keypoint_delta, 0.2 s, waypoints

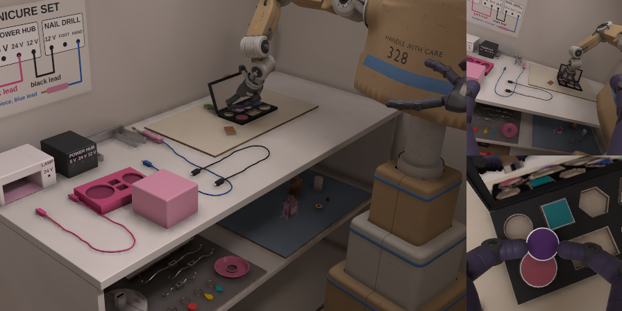R 47 799 1982, -27 81 52, 88 0 47, 25, tips 0 -23 130, 0 19 131. L 387 423 1209, -70 7 71, 64 -38 66, 126, tips 0 75 146, 0 -74 147. Base. Camera 845, 1 45 90, 100 -3 0

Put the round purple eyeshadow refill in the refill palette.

R472507508502500496473501487t500504499i500495498 L500500500 B500500500
